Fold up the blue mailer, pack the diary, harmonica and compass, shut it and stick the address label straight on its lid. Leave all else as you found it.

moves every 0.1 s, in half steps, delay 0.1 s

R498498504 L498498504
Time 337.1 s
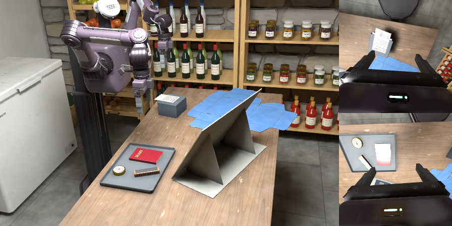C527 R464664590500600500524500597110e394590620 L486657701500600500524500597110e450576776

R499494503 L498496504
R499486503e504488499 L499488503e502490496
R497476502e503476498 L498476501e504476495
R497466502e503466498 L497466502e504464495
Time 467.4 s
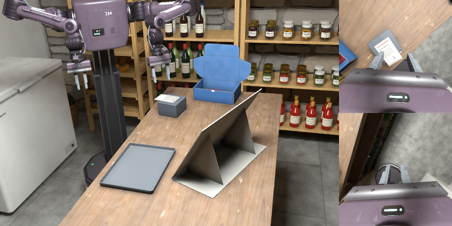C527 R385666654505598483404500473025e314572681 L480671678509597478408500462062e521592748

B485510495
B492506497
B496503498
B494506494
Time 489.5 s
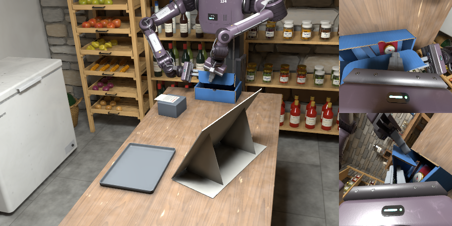C527 R540683726592501460476581446006e458632817 L545688711480589542415463538000e626595703

R493518486523504487500 L499522491
R494518487524504489500 L499520491
R495520489524502489500 L499520491
R496514493518502491500 L499514496
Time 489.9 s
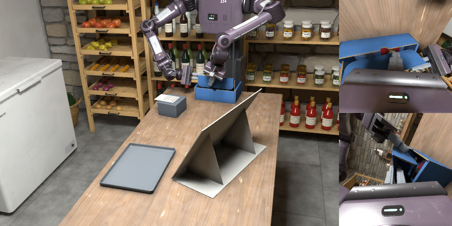C527 R539687724592501460482591461006e460635815 L545693708481589542415463539000e624598703

R498506497508504495500 L503506501
R499502498
hold
R497500499501502497500 L503498505
hold
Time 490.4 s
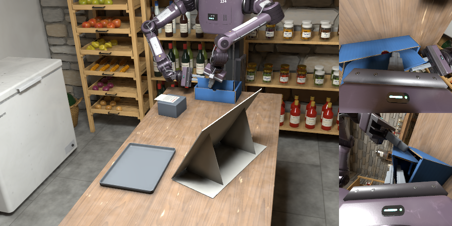C527 R538689723592501460485593467006e461636815 L544695708481589542415463539000e622599702

hold
R499498498 L496474491
L492448477
L495434484e494462502
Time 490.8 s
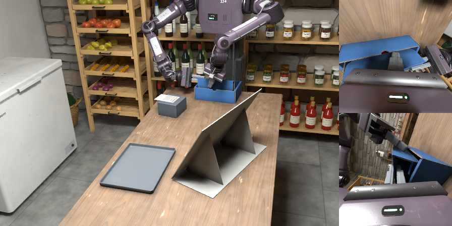C527 R538689723592500460485593467006e461637815 L544693707481589542415463538000e622598703

L502434503498498501500e512464504
L513452530495498503500e535480503
L522478548493498504500e545494504
L521512546492496503500
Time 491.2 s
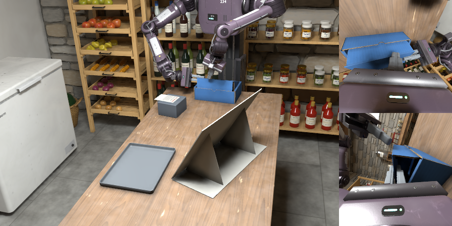C527 R538689723591500459485593467006e461637815 L544680707479589541416463539000e626591703

R502498503501500497534 L514534536
R501494502501500497500 L509528521498498501500
R501492502
R503486501
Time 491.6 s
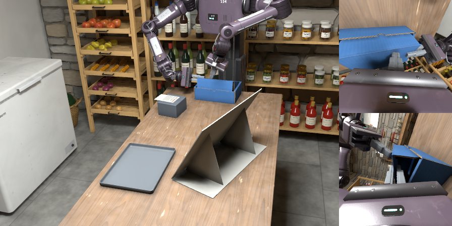C527 R538689723591501459485593468006e461637815 L547684714477590537415463538000e632593703

R503484501
hold
R499498503
R482498509
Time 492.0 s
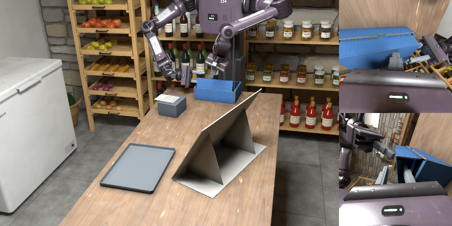C527 R538687723591500459485593467041e461636815 L547684714477590536415463538000e632593704

R464498519 L502502503
R455500522
R454500525
R455500522
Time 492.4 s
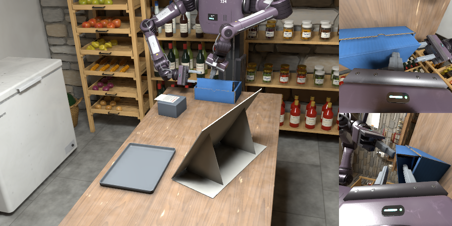C527 R532687726591500459486593467040e459635819 L547684714477590537415463538000e632593704

R455492520502500499500 L501504502
R448458512513506494500 L501518497
R445426503525514486500 L498532494
R450432492522528486500 L498538494
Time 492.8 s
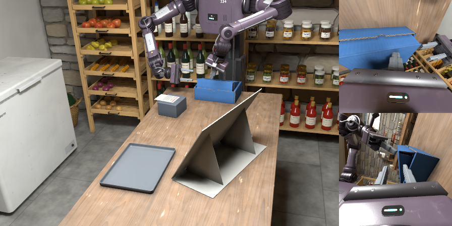C527 R521683729590500457487595472040e456631825 L547686714477590537415463538000e632594703

R460456483514542488500 L498536494
R466472477509550492500 L499528496
R469482475507552493500e504500538 L499518498
R470488476505552492500 L499514498
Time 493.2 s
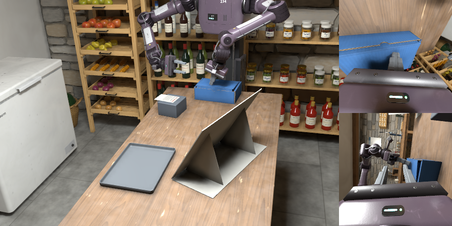C527 R511673726574499433490599487040e455628840 L546694713477590537415463538000e629598703

R470490476505554492500 L502512499
R471492478504554495500 L502508499
R472494480504552495500
R472494480504552495500
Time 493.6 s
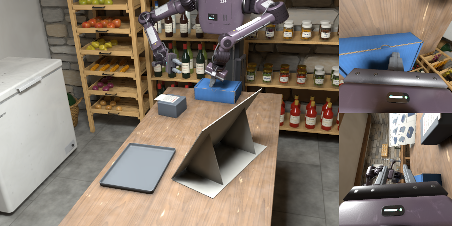C527 R504670721542499409491599495040e456629846 L546696712477590537415463538000e628599703

R472494480504554495490
R472494483504554495500
R471496485503552493500
R472496487503552493500e530558459
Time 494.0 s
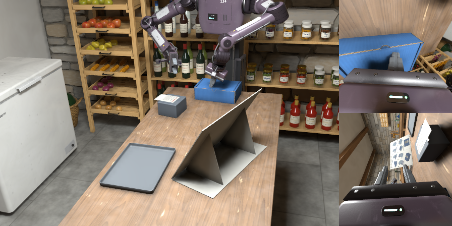C527 R497669716504501400495600501040e459637844 L546696712477590537415463538000e628599703

R472496487506554494500
R472496487506554494500
R476496489504550495500
R487498494503530498500
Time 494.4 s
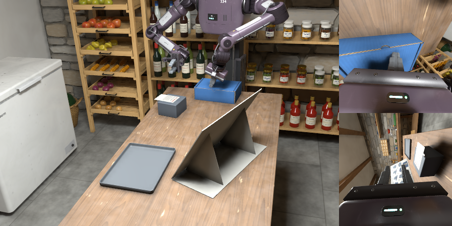C527 R490669713465505407501600505030e468650835 L546696712477590537415463538000e628599703

hold
R499498503500502500500
hold
hold
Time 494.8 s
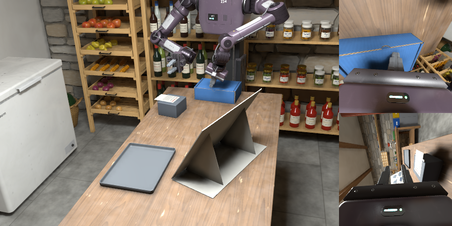C527 R488669713453507412504600506030e473656830 L546696712477590537415463538000e628599703

L501500502
L501502502
hold
hold
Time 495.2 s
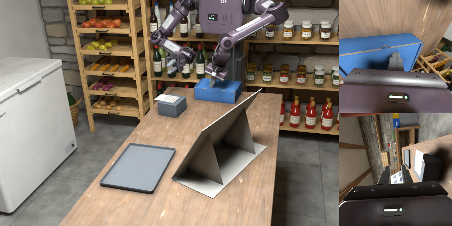C527 R489669713453507412504600506030e474656830 L546697712477590537415463538000e628599703

hold
L503450505494496499500
L505406511488490496500
L509414521477478491500e522450507
L514450529467466486500
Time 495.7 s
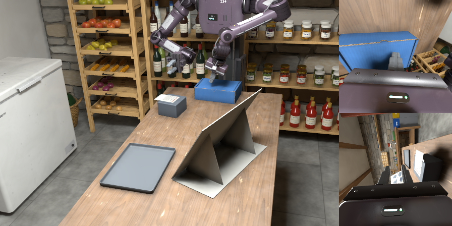C527 R488669712453507412504600506030e474656830 L546687713477592532414465536000e632595703

L514470532460460483500
L514482532459458484500
L515486531459458484500
L516488532461460485510e397452510
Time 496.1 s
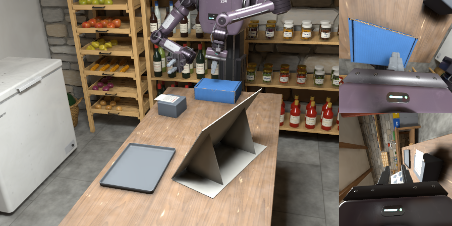C527 R489669713453507412504600506030e474656830 L550679719483599499403484517000e629587704

L517488534461460485500e367428530
L520488535460458483500e344418557
L521488536460458483500e338426585
L521488536459458484500e343442607
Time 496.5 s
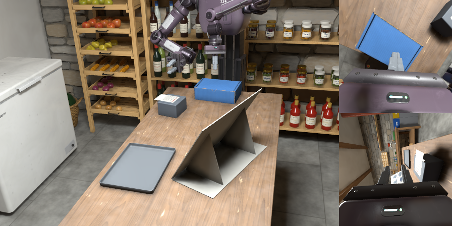C527 R488669713453507412504600506030e474656830 L553676726500594467401497490000e602573711

L523486535459458484500e359460624
L524486532462460486500e388494607
L517492522477476491500e440514554
hold
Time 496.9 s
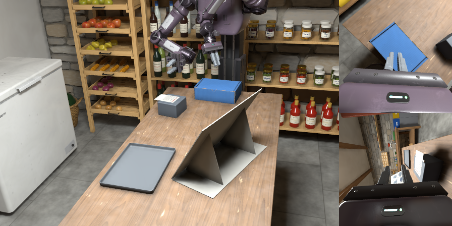C527 R488669713453507412504600506030e474656830 L558673733524579443408500460010e572565735

L504502499500498500500
L504500499
hold
R499502503
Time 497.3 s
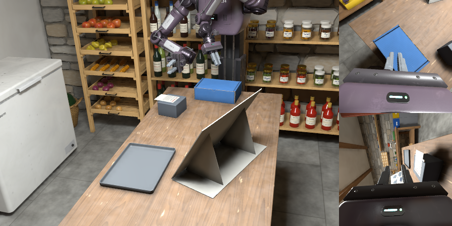C527 R489669712453507412504600506030e474656830 L559673733528576442410500457010e569566737

R498526497498500501500
R495552492497500502500
R495564489497500502500
R494566487497500502500
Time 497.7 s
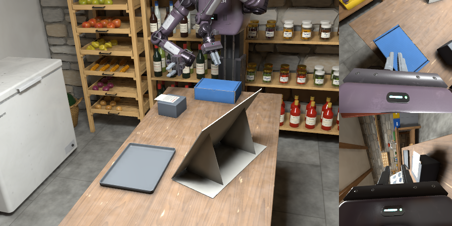C527 R487675712452506412503600505030e475657830 L558673734528576442410500457010e569566737

R494566487497500502500 L503500501
R491564487497500502500e523516477
R490560480497500502500e524514470
R486552471497500502500
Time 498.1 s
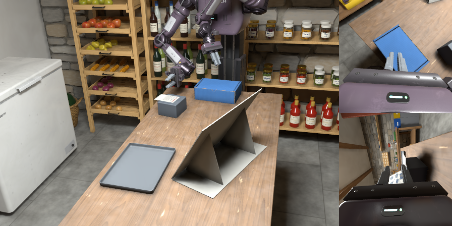C527 R485690709452503412501600502030e480661827 L558673734528576442410500457010e569566737

R480534458497500502500
R475514447
R477502453
R481498464
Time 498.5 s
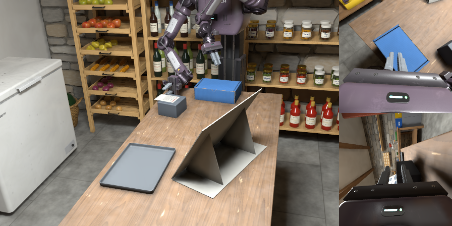C527 R480698699452499412500600499030e485663819 L558673734528576442410500457010e569566737

R485498469
R487498473
R493496483
hold
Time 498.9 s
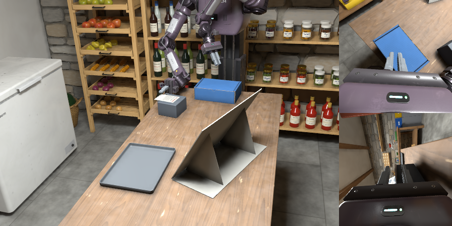C527 R476698692452500412500600500030e486662814 L558673734528576442410500457010e569566737

hold
R502498503500500500470
hold
hold
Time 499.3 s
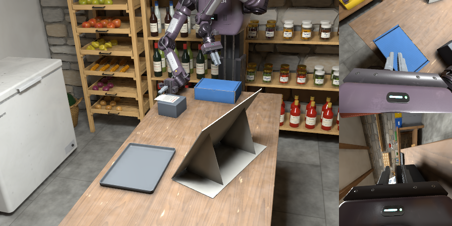C527 R475698691452500412500600500030e486662814 L558673734528576442410500457010e569566737

hold
hold
hold
hold
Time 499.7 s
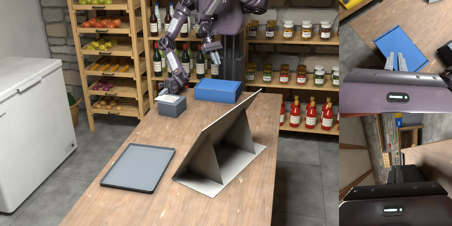C527 R475697691452500412500600499000e486662814 L558673734528576442410500457010e569566737

hold
R509486499
R514470496
R521458491
R522458490
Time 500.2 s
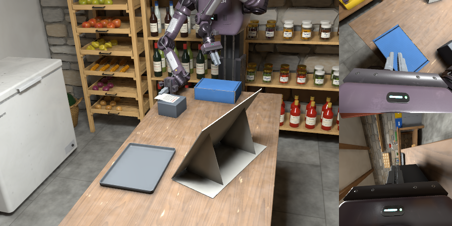C527 R476695691452500412500600500000e485662814 L558673734528576442410500457010e569566737

R518460491e491490489
R516460492
R517462493
R519462492
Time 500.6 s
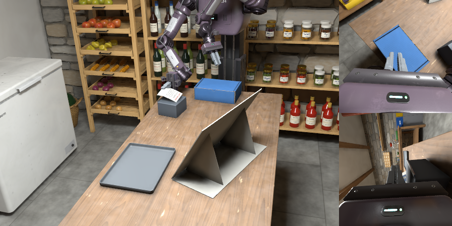C527 R480686689452500412500600500000e483660813 L559673734528576442410500457010e569566737

R519460492
R522462493500498500500
R527478497500486500500
R535492503498472501500
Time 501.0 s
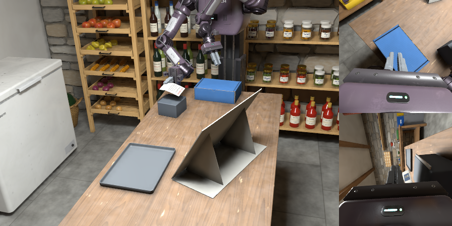C527 R484679687453500412501600500000e483659812 L558673734528576442410500457010e569566737

R540496507499464503500
R540496507500462500500
R540498507500464500500
R543498508500464500500
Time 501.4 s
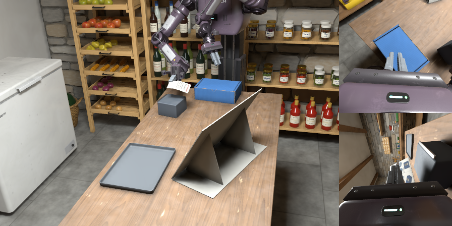C527 R492677688475500403500600500000e475655818 L558673734528576442410500457010e569566737

R545498506500464500500
R543498508500464500500
R543496510500464500500e472470501
R541496511501464502500
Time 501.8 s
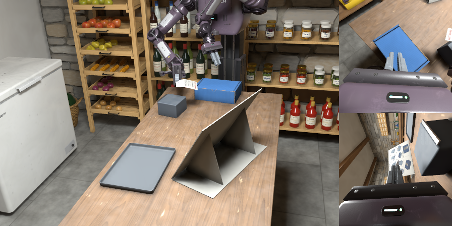C527 R501677689502500400501600500000e469650821 L558673734528576442410500457010e569566737

R541498511501464502500
R544498512500464500500
R543498510500464500500
R542498513500464500500
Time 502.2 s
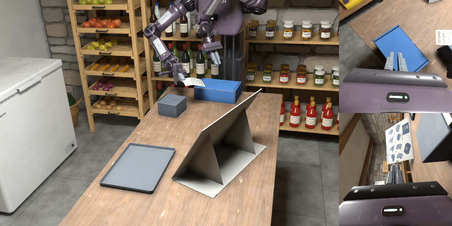C527 R509677691528500404500600500000e464644822 L558673734528576442410500457010e569566737

R540498514500464500500
R541498516498464501500
R541498516498464501500
R543498518500464500500
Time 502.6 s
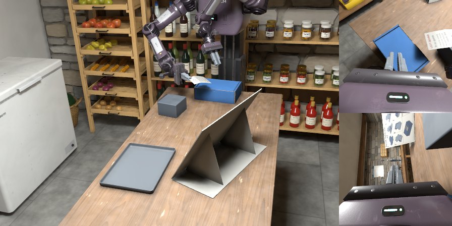C527 R518677694553500415500600500000e463641819 L558673734528576442410500457010e570566737

R544498519501464502500
R544500519501464502500
R543500522500464500500
R545500525500464500500
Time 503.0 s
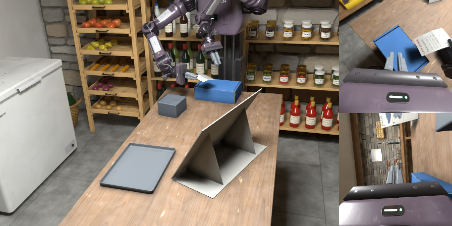C527 R527677698574500433500600500000e462638813 L558673734528576442410500457010e569566737

R549504535500464500500
R553510544500466500500
R555522562500476500500
R555526574500486500500
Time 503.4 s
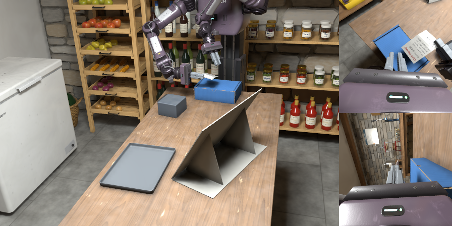C527 R537679705589500455500600500000e464636807 L558673734528576442410500457010e569566737

R536518551
R515506519
hold
hold
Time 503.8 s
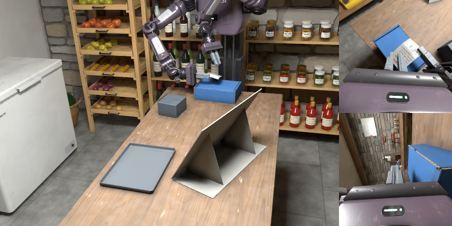C527 R544682716592499461501600500000e463637809 L558673734528576442410500457010e569566737

R502498499
hold
R503496501
R504496499
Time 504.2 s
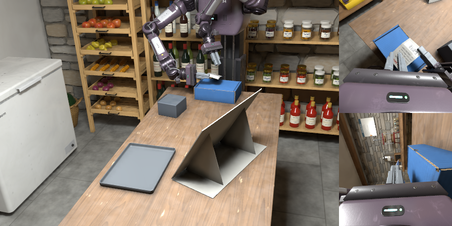C527 R544683715592500461501600500000e463637809 L558673734528576442410500457010e569566737

hold
hold
hold
R504510499 L501512494
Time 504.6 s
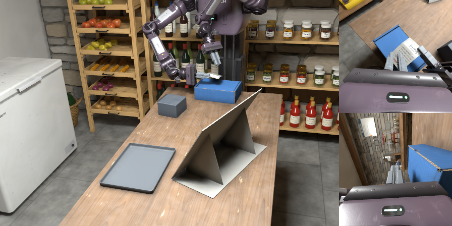C527 R545682715592500461501600500000e463637809 L558673734528576442410500457010e569566737

R506520498 L501526487500498500500
R508526497 L500532486
R509524499 L500532488500498500500
R504524499 L500534493e489532490
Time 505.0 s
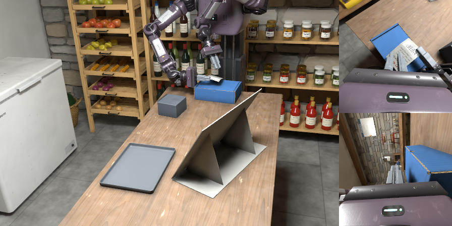C527 R545687714592500461501600500000e465639808 L558679731529576442410500456010e568569736

R499522498498502501500 L501534494e491534489
R495522496 L502534496e490532495
R495520496 L499534496e493534490
R499512498 L501534497e493534490
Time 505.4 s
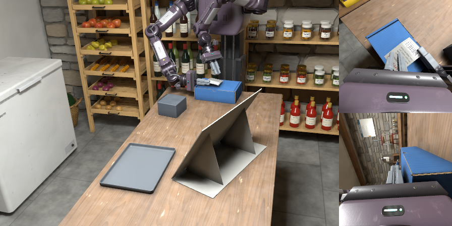C527 R544692714592500460500600500000e467641806 L557687730529576442410500455010e565576735

L502530496
L502518499
hold
hold
